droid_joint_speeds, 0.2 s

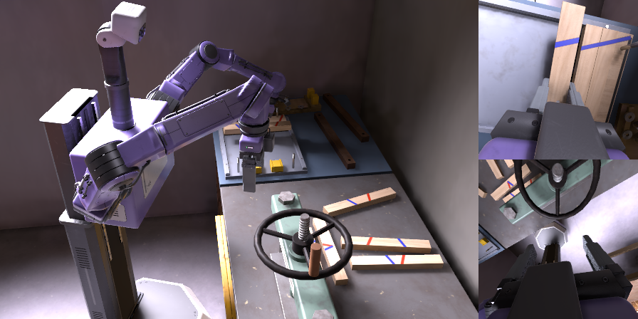R joints 152 32 55 83 3 -127 84, 470 -187 460, 0 0 -100, 0 -100 0, 94. L joints 152 68 -18 70 -25 -92 -162, 317 660 78, -33 -12 -94, -33 94 0, 37. Torso joints 645. Base. Camera 667 -1169 1197, -19 80 -57, 98 22 -1

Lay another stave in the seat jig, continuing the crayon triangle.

[0.00, 0.01, 0.00, 0.01, 0.00, 0.00, 0.00, 0.00, -0.39, 0.10, 0.30, -0.06, -0.10, 0.16, -0.04, 1.00, 0.000, 0.000, 0.000, 0.00]
